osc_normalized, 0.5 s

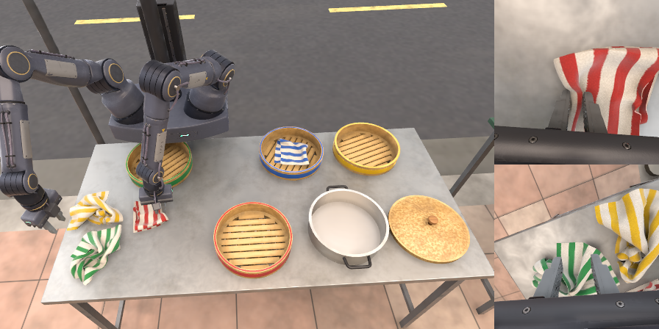R 520 -340 880, -1 0 -100, -96 28 1, 36. L 409 -47 754, 1 -8 -100, 12 -99 8, 16. Base. Camera 1113 254 1796, -65 3 -76, 7 100 -2

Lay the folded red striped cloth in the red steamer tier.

[0.000, 0.000, 0.000, 0.000, 0.000, 0.000, 0.34, 0.008, -0.041, 0.003, -0.019, -0.009, 0.001, 0.86, 0.000, 0.000, 0.000]
